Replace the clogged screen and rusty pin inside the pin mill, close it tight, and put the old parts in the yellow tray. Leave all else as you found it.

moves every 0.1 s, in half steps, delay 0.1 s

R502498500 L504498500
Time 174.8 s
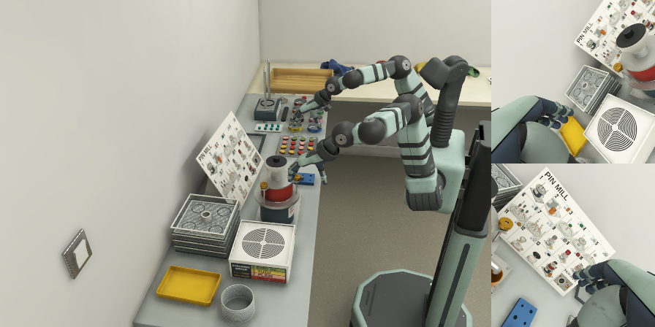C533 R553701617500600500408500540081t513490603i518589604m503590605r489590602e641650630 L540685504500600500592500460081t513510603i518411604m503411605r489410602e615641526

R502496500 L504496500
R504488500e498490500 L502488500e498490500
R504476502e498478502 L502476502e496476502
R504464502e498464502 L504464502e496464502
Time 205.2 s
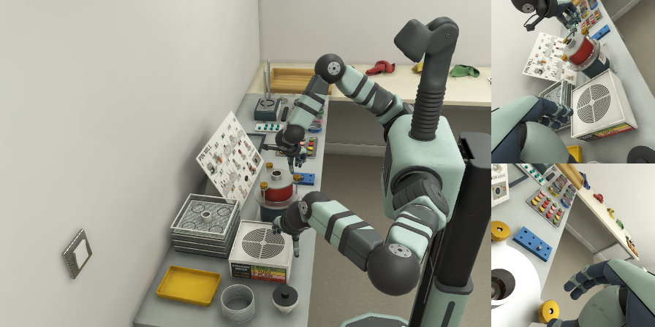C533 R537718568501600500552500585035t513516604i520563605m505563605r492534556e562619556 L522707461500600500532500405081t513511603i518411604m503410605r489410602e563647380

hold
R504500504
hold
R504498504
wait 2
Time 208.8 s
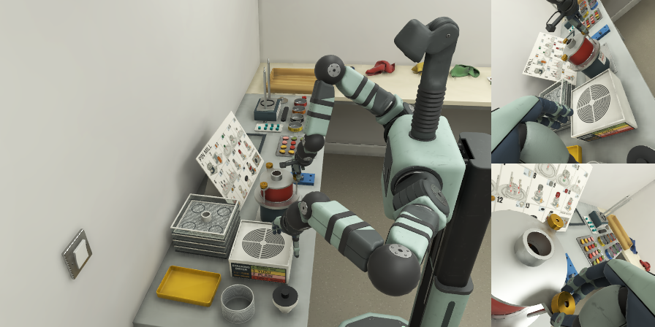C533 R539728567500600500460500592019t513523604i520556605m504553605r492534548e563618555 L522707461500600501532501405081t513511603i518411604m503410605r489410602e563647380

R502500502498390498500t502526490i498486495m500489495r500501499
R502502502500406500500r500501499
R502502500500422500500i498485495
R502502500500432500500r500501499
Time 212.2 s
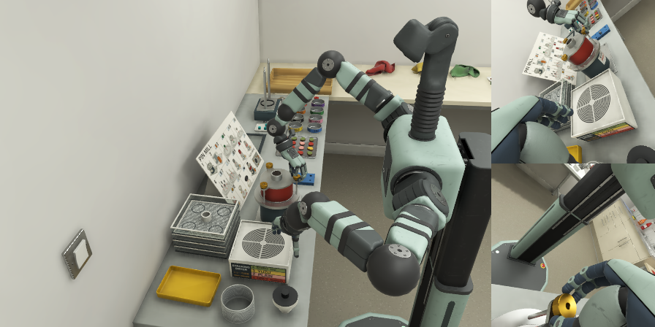C533 R539728568500600500553500415029t512518604i520560605m504559605r492536547e572627589 L522708461500600501532501405081t513511603i518411604m503410605r489410602e563647380

R502500500500614500500t500497500i500503500m501505500r500499504
R504500500500616500500r500499505
R502500498500616500500t500501500r500499504
R500500496500616500500r500499504e588522555
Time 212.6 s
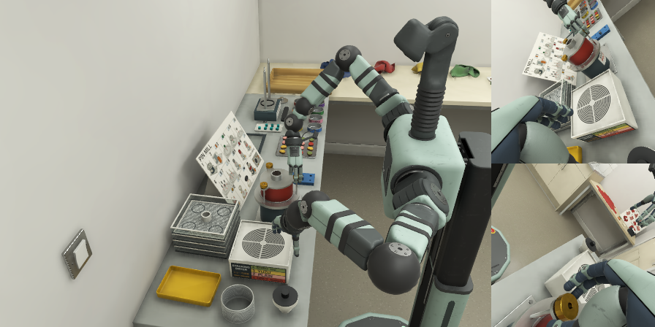C533 R540728568500600500472500404036t512515604i520563605m505564605r492534553e592630606 L522707462500600500532500405081t513511603i518411604m503410605r489410602e563647380

R500500496502618500500
R500498498502616500500
R500498502502614500500
R498500502502608500500
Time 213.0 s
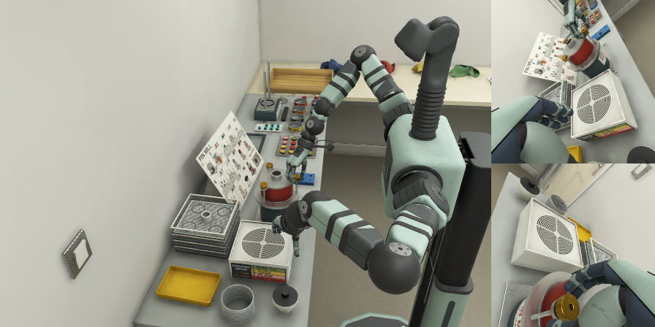C533 R539728567501600500410501456036t513515604i520563605m505564605r492534556e602631611 L522707461500600500532500405081t513511603i518411604m503410605r489410602e563647380

R498498502502594502500
R498498500502578502500
R500498500500570502500e411456419
R500498502500566502500
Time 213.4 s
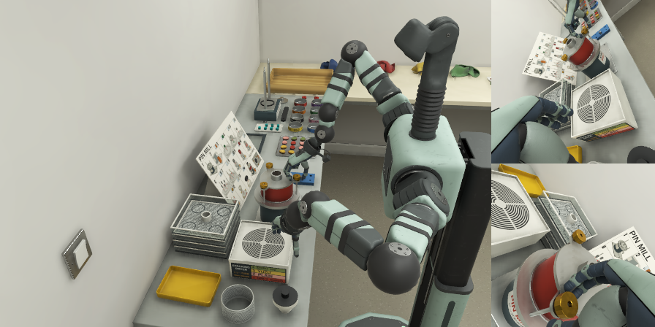C533 R539728568500600500402500520036t513515604i520563605m505564605r492534556e587623599 L522708461500600500532500405081t513511603i518411604m503410605r489410602e563647380

R500496502500566502500
R500496502500566502500
R500498500500568500500
R500498502500580500500
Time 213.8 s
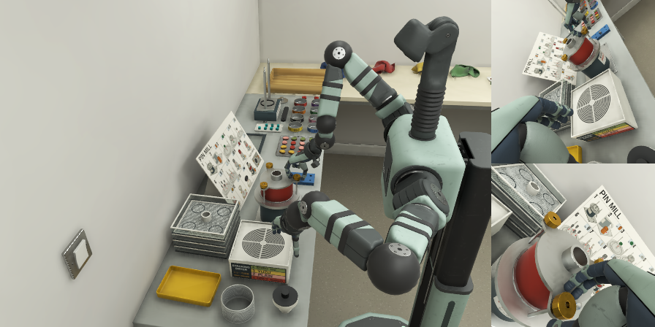C533 R539728567501600500418500557036t513515604i520563605m505564605r492534556e570616573 L522707461500600500532500405081t513511603i518411604m503410605r489410602e563647380

R502498502500594502500
R502498502500606502500e466516425
R502498504500612502500
R504500504500616502500
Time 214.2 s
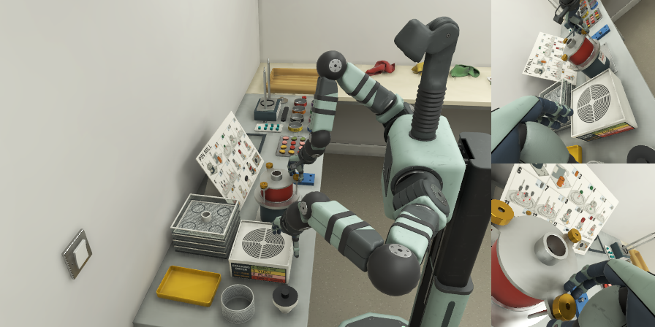C533 R539728568500600500476500597036t513515604i520563605m505564605r492534556e563618556 L522707461500600500532501405081t513511603i518411604m503410605r489410602e563647380

R504500504500618500500
R504500502500602500500
R504500500500574500500
R506500499500542500500
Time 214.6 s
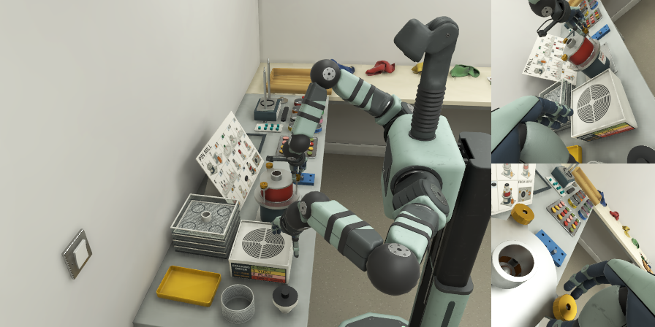C533 R539728568500600500546500589036t513515604i520563605m505564605r492534556e559624556 L522708461500600500532500405081t513511603i518411604m503410605r489410602e563647380

hold
R504498502
hold
hold
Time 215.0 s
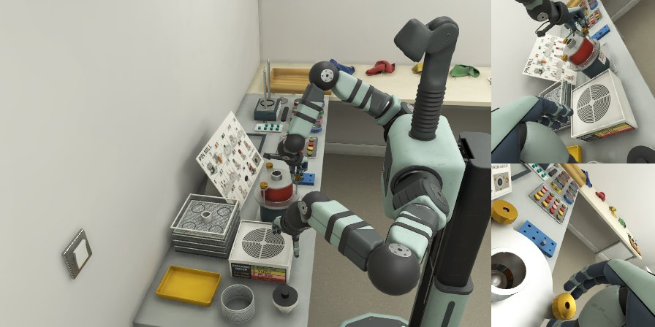C533 R539728568500600500552500585036t513515604i520563605m505564605r492534556e558625557 L522707461500600500532501405081t513511603i518411604m503410605r489410602e563647380

Rt500504500i500497500m500497500
Rt500505500i500496500m500496500
Ri500496500m500496500
R504500502500498500500t500504500i500496500m500496500
Rt500504500i500496500m500496500
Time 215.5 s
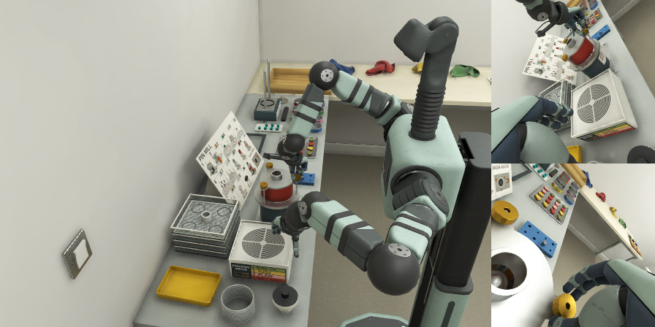C533 R539728568500600500552500586027t513520604i520559605m505559605r492534556e558625557 L522707461500600500532500405081t513511603i518411604m503410605r489410602e563647380

Rt500501500i500496500m500496500
R502498502500498500500t500498500i500496500m500496500
R502498502500496500500i500496500m500496500
R504500502500488500500t500499500i500496500m500501500
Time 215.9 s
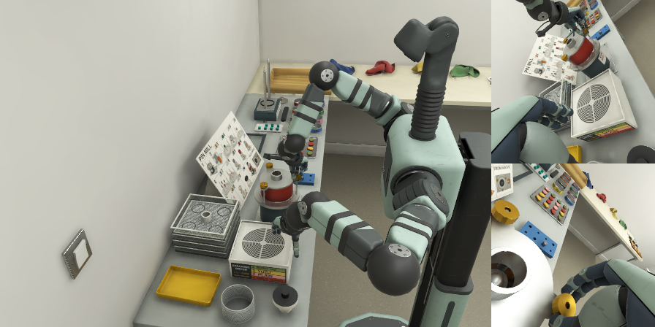C533 R539728568500600500550499586023t513519605i520555605m505555605r492534556e558625557 L522707461500600500532500405081t513511603i518411604m503410605r489410602e563647380

R502500502498480500500t500501500i499500500m500499500
R502500500498452500500t500510498i499497499m500496498r500500499
R502500502500416500500t501515496i499494498m500493497r500500497e515478492
R502498502500390500500t500512497i499495498m500495498
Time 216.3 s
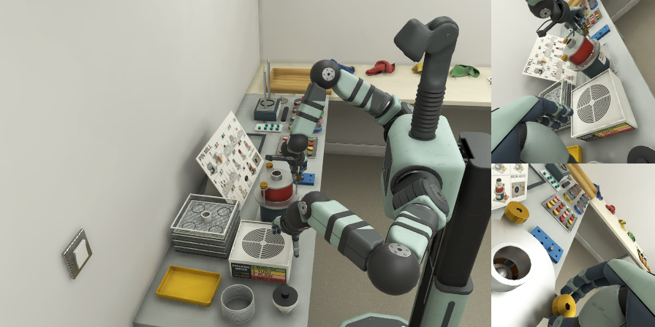C533 R539728568500600500527500596021t513521604i520554605m505554605r492534555e560622555 L522708461500600500532500405081t513511603i518411604m503410605r489410602e563647380

R502498502500384500500t500513497i499494498m500494498
R502500502500384500500t500514496i499493498m500493498r500500498
R504500502500386500500t500516495m500492497r500500498e527484568
R504500502498398500500t500518494i499491497m500491496r500500498
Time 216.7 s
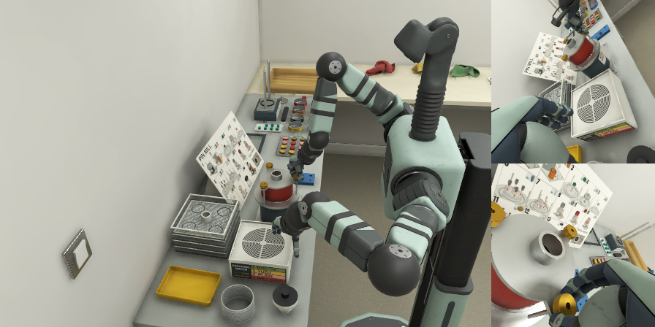C533 R539728567501600500447500584019t514522604i520553605m505554605r492534552e566616561 L522707461500600501532501405081t513511603i518411604m503410605r489410602e563647380

R504500502498418500500t500517495r500500498
R504500502498430500500r500500498
R504502500500434500500r500500498
R504502500500434500500
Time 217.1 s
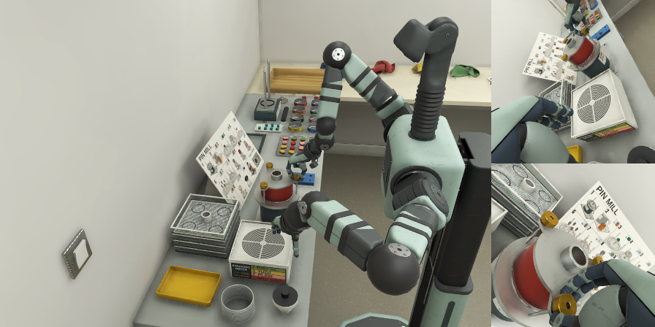C533 R539728567500600500406500535019t514522604i520553605m506554605r492534549e578618586 L522708461500600500532500405081t513511603i518411604m503410605r489410602e563647380

R506502499498434500500
R504502500498434498500r500501499
R504502500498428498500
R506502499498414498500
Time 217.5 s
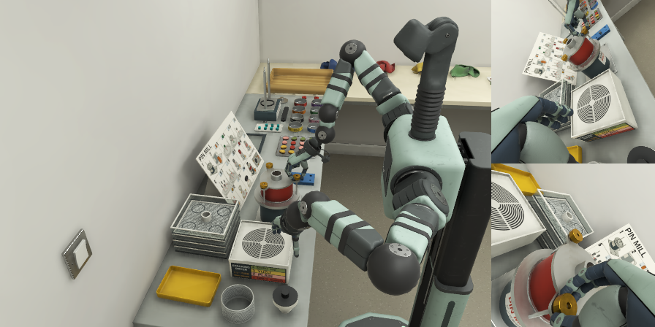C533 R539728568500600501400500495019t513522604i520553605m506554605r492534548e597627607 L522707462500600500532500405081t513511603i518411604m503410605r489410602e563647380

R506502499498402500500
R504502500498392500500t501517495r500501499
R504500500498386500500e473506495
R504500502500382498500
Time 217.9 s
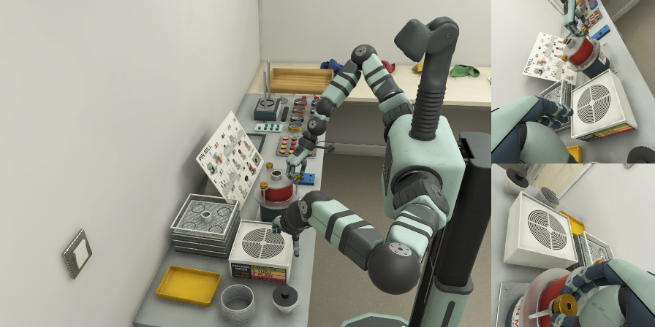C533 R539728568500600500435500424019t513522604i520553605m506554604r492535547e600632611 L522707462500600500532500405081t513511603i518411604m503410605r489410602e563647380

R504500502500382498500
R504500502500384500500
R504498502500384500500
R502498502500382500500
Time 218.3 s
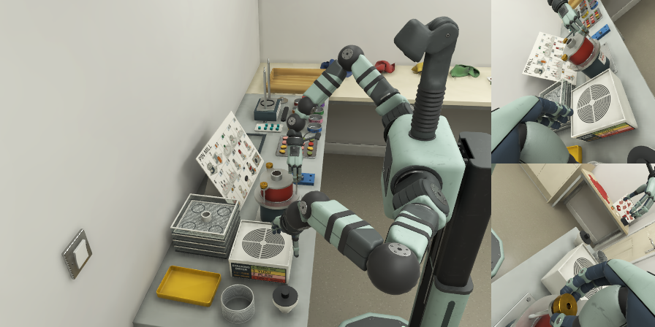C533 R539728568500600500504500400019t513522604i520553605m506554604r492536547e582628599 L522708461500600500532500405081t513511603i518411604m503410605r489410602e563647380

R502498502500388500500
R502498502500412500500
R502498502500440500500
R502498502500468500500
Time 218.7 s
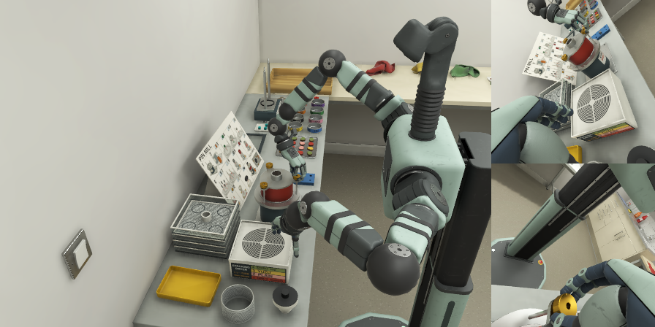C533 R539728568500600500569500427019t513522604i520553605m506554604r492536547e567625581 L522708461500600500532500405081t513511603i518411604m503410605r489410602e563647380

hold
hold
hold
R502498500t501513497i499494499m499493498
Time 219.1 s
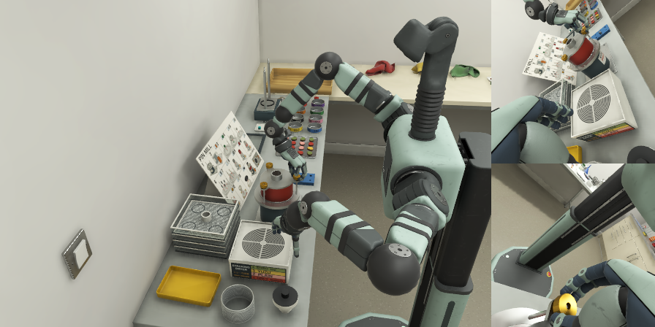C533 R539728568500600500575500434019t513522604i520553605m506554604r492536547e566625579 L522707461500600500532500405081t513511603i518411604m503410605r489410602e563647380

R500498498500502500500t500505499i500498499m500498499
R500498498500504500500t500499500i500500499m501500500
R500500500500506500500i500501500m500501500
R502500500500514500500
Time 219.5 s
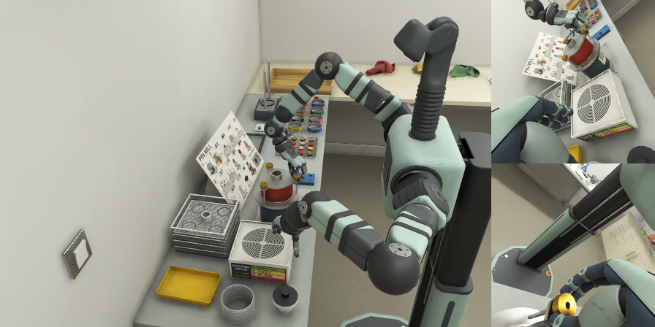C533 R539728568500600500573500432022t513520604i521554605m506556605r492536547e566626579 L522707461500600500532500405081t513511603i518411604m503410605r489410602e563647380

R502500500500530500500t500499500i500501500m500501500
R502500502500564502500t500497500i500502500m500503500e548512577
R502500502500596502500t500494500i499508500m500506500r500499502
R504500504500612500500t499495500i499508500m500506500r500499504
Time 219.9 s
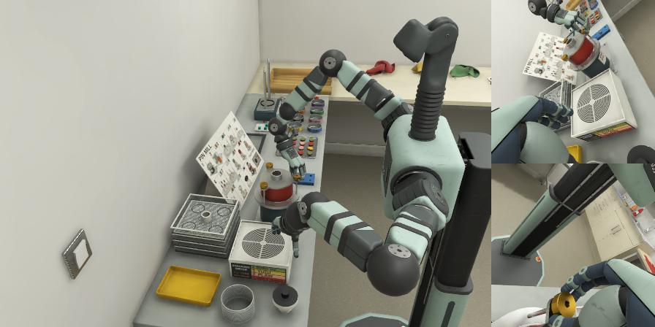C533 R539728567500600501538501408028t513518604i521558605m506559605r492535547e576627593 L522708461500600501532501405081t513511603i518411604m503410605r489410602e563647380

R504500502498616500500t499498500i499506500r500499506
R502498500500616500500i500502500
R502498498500616500500r500499504
R502500498500616500500e579522542
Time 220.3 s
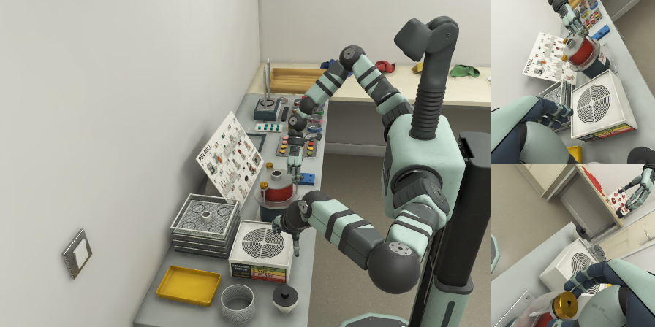C533 R539728568500600500457500410035t513515604i520564605m506563605r492534553e596631609 L522707462500600500532500405081t513511603i518411604m503410605r489410602e563647380

R500500498502618500500r500500502
R500500500502616500500
R500500502502612500500m499500500
R500498502502596502500
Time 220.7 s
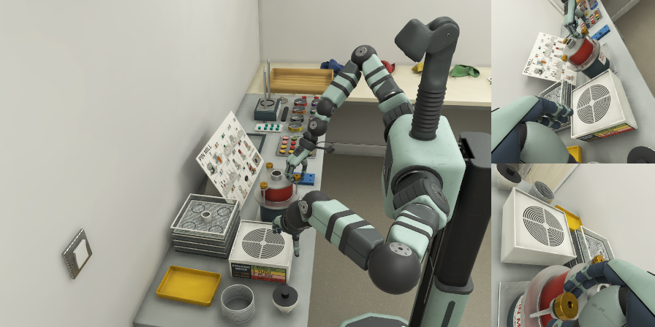C533 R539728568501600500404501471035t513515604i520564605m506563605r492534555e601631610 L522707462500600500532500405081t513511603i518411604m503410605r489410602e563647380

R500498502502578502500e430460449
R500498502500570502500
R502498502500568502500
R502496502500566502500
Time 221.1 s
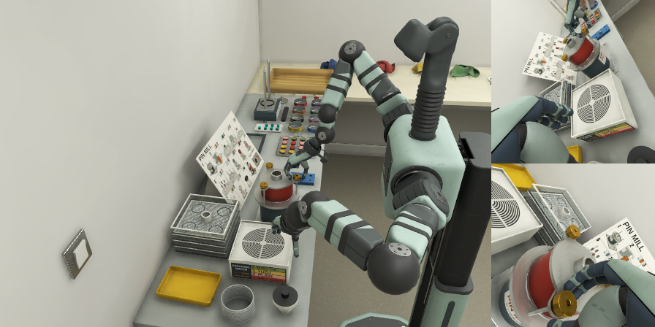C533 R539728568500600500403500523035t513515604i520564605m505563605r492534555e584621595 L522707461500600500532500405081t513511603i518411604m503410605r489410602e563647380

R500496500500566500500
R502498500500566500500
R502498500500576502500
R502498502500590502500e450506391
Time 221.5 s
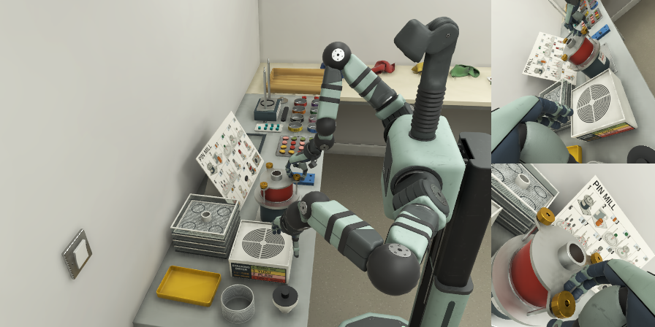C533 R539728568501600500425500566035t513515604i520564605m505563605r492534555e568616569 L522708461500600500532500405081t513511603i518411604m503410605r489410602e563647380

R502498502500604502500
R502498502500612502500
R504498502500616502500
R504500500500618500500e476534497
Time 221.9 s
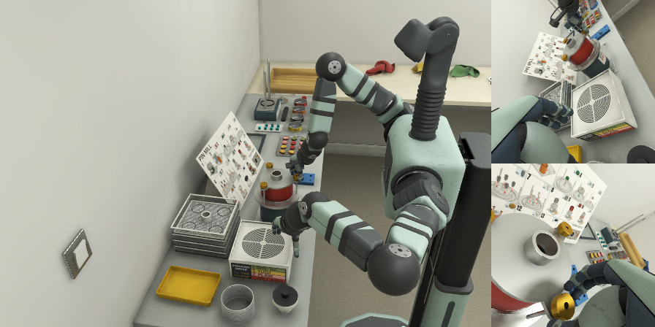C533 R539728568500600500493500600035t513515604i520564605m505563605r492534555e562619555 L522707461500600500532500405081t513511603i518411604m503410605r489410602e563647380

R504500500500606500500
R504500500500580500500
R506500501500548500500
R506500501500522500500
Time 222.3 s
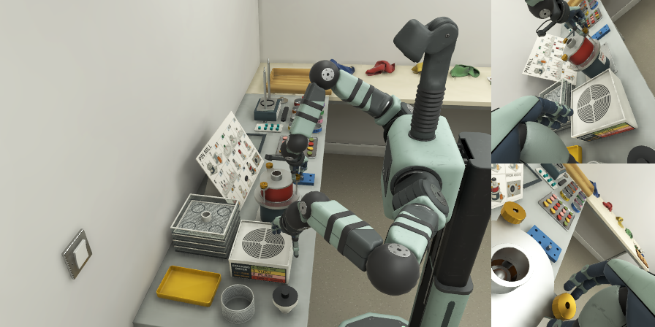C533 R539728568500600500550500587035t513515604i520564605m505563605r492534555e559625558 L522708461500600500532500405081t513511603i518411604m503410605r489410602e563647380

hold
hold
hold
Rt500503500i500497500m500497500
R502498502498498500500t500505500i500495500m500495500
